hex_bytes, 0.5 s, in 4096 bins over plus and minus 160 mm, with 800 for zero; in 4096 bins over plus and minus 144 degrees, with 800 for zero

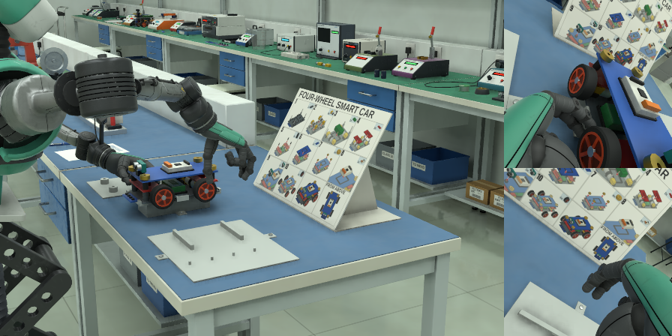R -60 444 1527, 0 100 0, 90 0 44, 66, tips 15 6 124, 24 87 125, 6 87 125, -10 40 66, -21 39 59. L -289 527 1767, 39 32 -87, -87 -17 -46, 54, tips 13 -9 124, 24 -78 125, 6 -77 125, -10 -43 56, -22 -42 51. Base. Camera 583, 0 27 96, 100 1 0

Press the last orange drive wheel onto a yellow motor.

7FF8028058008008004F38008008008008008008008008008008008008008008007C77ED71A8027F580146180D85A80080077980180178080280281585280681E834800800800
